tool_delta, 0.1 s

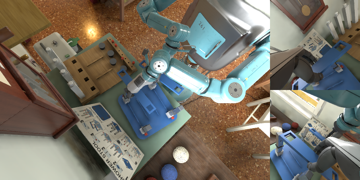R 176 684 307, 14 99 -10, -68 2 -73, 35, tips 15 22 124, 21 72 125, 4 73 125. L 51 687 230, 8 100 4, 79 -9 61, 35, tips 15 -21 124, 21 -71 125, 4 -71 125. Base. Camera 1732, 7 95 32, 100 -7 0

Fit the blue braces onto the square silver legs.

R546510514496491512485t503519496i499487497m500493498 L464484504505500508486t502479494i499515496m500508498
